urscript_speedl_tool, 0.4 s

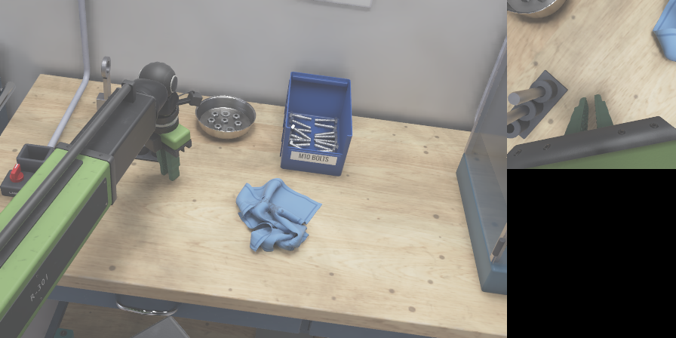R -93 964 1099, 9 99 11, 76 0 -65, 15. Camera 987, 6 65 76, 100 -10 0

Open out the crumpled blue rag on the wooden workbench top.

speedl(in_tool([0.006, 0.003, -0.041, -0.04, 0.57, -0.19]), a=5)
rq_move(220)
